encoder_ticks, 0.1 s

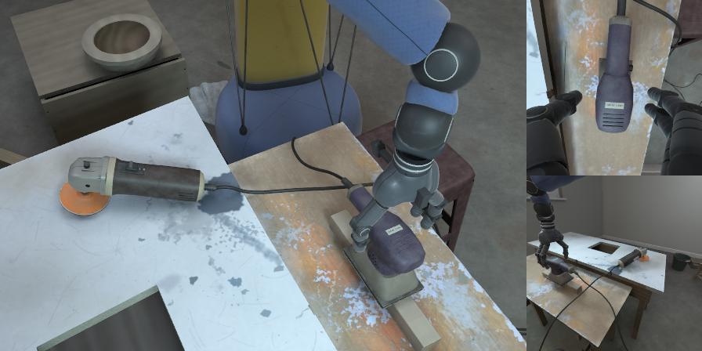R joints 98 10 -124 60 -64 23 39, 977 -83 177, -1 1 -100, -24 97 1, 110, tips 0 -66 177, 15 66 178, -15 66 178. Torso joints 626. Camera 1474 -424 997, -62 14 -77, 22 98 0
3163,2162,634,2729,1316,2309,2491,110,0,-66,177,15,66,178,-15,66,178,626

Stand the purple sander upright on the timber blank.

3199,2167,642,2743,1288,2330,2488,110,0,-67,177,15,66,178,-15,66,178,625
